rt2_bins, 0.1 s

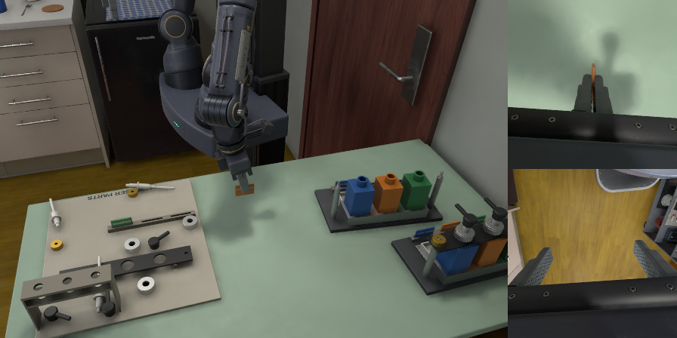R 251 -279 305, 0 0 -100, 0 100 0, 110. L 147 472 81, -19 6 -98, 24 97 1, 3. Base. Camera 510 1196 775, -37 -69 -62, -88 47 1

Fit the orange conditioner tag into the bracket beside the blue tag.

0 128 128 128 128 128 128 0 110 133 130 128 128 125 255 128 128 128
